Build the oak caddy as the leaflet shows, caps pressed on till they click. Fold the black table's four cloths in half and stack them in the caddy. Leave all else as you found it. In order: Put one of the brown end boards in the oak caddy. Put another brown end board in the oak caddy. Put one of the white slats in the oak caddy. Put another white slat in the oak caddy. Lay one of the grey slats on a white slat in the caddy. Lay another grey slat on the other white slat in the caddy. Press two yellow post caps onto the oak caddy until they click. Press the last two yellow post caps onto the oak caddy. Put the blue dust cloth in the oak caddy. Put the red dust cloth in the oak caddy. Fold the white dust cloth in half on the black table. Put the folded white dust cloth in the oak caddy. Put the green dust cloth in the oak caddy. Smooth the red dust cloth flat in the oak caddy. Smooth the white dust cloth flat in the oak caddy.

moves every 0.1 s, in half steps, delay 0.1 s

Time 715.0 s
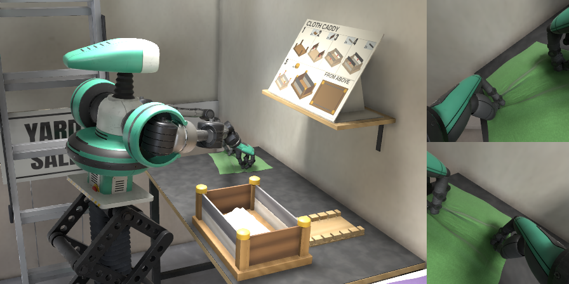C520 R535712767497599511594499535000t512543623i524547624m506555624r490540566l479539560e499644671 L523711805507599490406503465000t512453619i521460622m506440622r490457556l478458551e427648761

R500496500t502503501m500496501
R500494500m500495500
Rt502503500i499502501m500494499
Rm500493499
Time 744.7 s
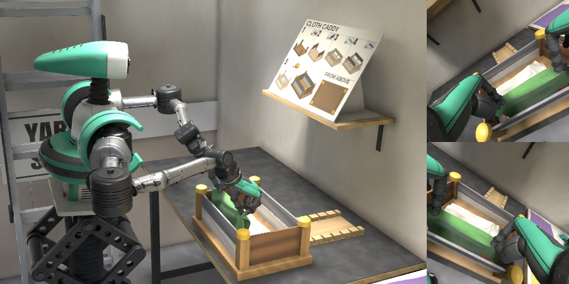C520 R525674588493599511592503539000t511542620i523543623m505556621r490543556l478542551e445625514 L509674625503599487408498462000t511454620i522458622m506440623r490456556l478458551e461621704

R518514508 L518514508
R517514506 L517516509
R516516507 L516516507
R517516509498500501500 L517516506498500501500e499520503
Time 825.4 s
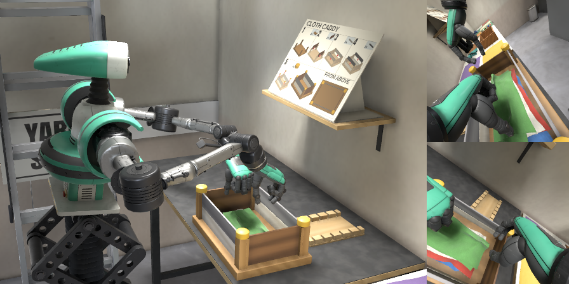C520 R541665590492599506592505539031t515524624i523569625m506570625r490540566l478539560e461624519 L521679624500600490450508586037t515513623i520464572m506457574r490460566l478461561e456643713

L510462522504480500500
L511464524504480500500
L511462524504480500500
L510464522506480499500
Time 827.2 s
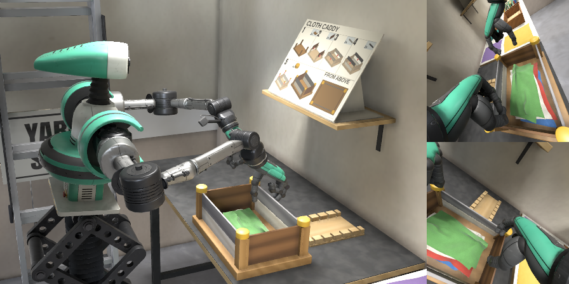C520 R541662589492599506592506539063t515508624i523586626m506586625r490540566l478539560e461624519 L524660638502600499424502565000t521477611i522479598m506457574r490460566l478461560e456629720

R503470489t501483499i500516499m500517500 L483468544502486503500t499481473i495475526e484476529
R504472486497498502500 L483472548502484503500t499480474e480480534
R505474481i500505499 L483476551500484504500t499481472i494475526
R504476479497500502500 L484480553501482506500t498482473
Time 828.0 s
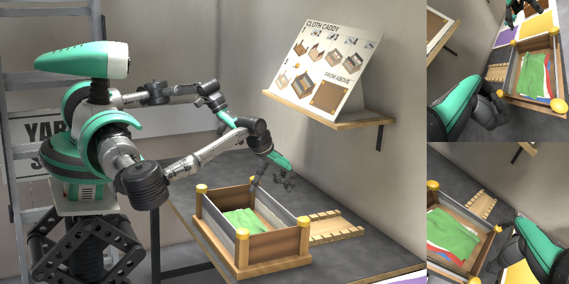C520 R543651581488599501591510539096t515488623i524606624m506606625r490540566l479539560e462624520 L516650660497600500410497544000t522474608i524478596m506457574r490460566l478461560e446623735

R505482476495500503500 L482488554503484505500t499484476
R504484479 L485488547502486503500t499485475e475486525
R504486482498500501500 L487490539502488503500t499486477
R502492487 L490492526501490502500
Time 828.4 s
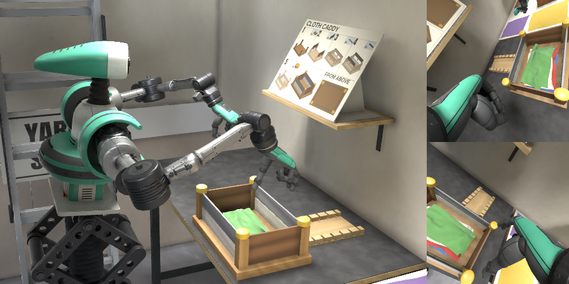C520 R544648576487599499591513539096t515488623i524606624m506606625r490540566l478539560e463623520 L513648671494600501406494533000t522473607i523476595m506457574r490460566l478461560e441621741

R502494492498500501500 L494494515501494502500t499486476
L498498508t498487478i494474527
Lt499487476
Lt498488478
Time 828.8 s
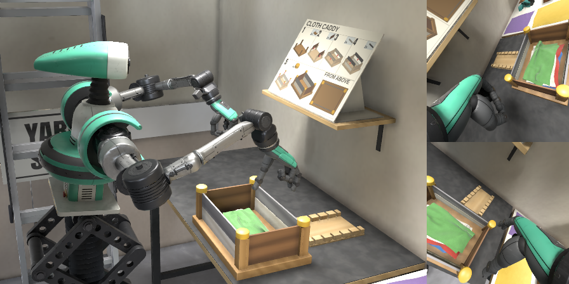C520 R545647574486599498591514539096t515488623i524606624m506606625r490540566l479539560e463623520 L511647674493600502405492529000t522471607i524475595m506457574r490460566l478461560e439620743

Li494473528
Lt498489480i494473529
Lt499489478i494472529
Lt499490480
Li495474528
Lt498491484i496478526
Lt499492489i495471528m500500504r500500501
Lt499498505i495449532m499497520r500501514l500501504
Lt498520520i496433531m498476542r498489539l500500525
Lt496540514i499420525m498445544r497453553l497476545
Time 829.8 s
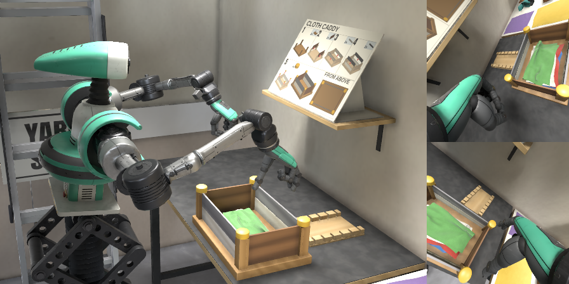C520 R545647574486599498591514539096t515488623i524606624m506606625r490540566l479539560e463623520 L511647674493600502405492529000t520471608i522472596m506457581r490461569l478462561e439620743

Lt497538506i502445506m499447529r496436540l495445540
Lt496525498m500461509r499452516l493435516
Li501497500m500482500r501474500l495457497
Li500500501r501489498l499485494
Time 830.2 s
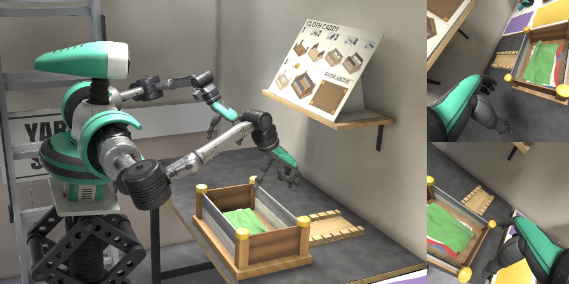C520 R545647574486599498591514539096t515488623i524606624m506606625r490540566l479539560e463623520 L511647674493600502405492529096t516510623i521395623m504402626r486404623l473413609e439620743

Li500500501l500496498
Li500498500
Lt500499500
Li500499500l500498499
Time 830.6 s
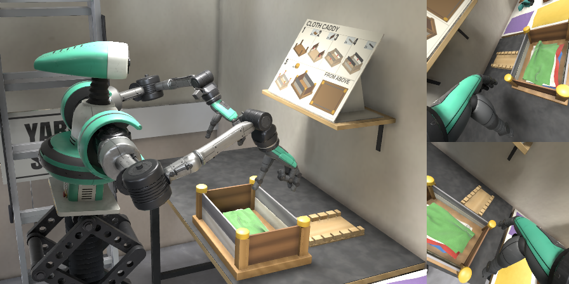C520 R545647574486599498591514539096t515488623i524606624m506606625r490540566l479539560e463623520 L511647674493600502405492529096t515514622i521394624m504393625r487393622l472397603e439620743

hold
Li500501500
Lt500500501i500502501
hold
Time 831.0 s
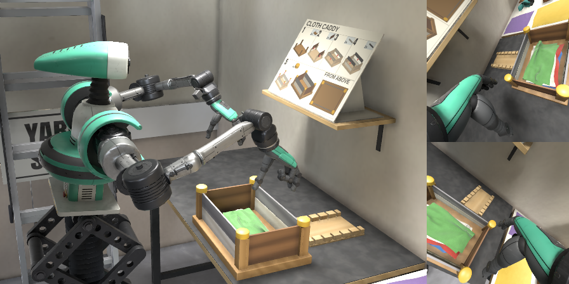C520 R545647574486599498591514539096t515488623i524606624m506606625r490540566l479539560e463623520 L511647674493600502405492529096t515513622i521393624m504393625r487393622l472396602e439620743

hold
hold
hold
hold
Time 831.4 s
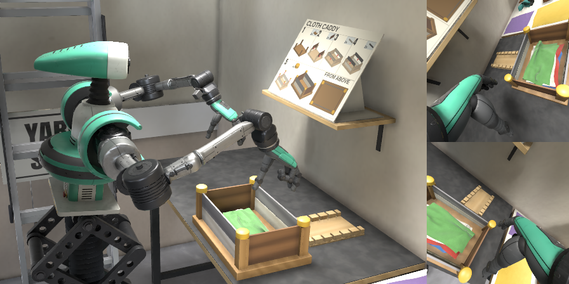C520 R545647574486599498591514539096t515488623i524606624m506606625r490540566l479539560e463623520 L511647674493600502405492529096t515513623i521394624m504393625r487393622l472396602e439620743

done
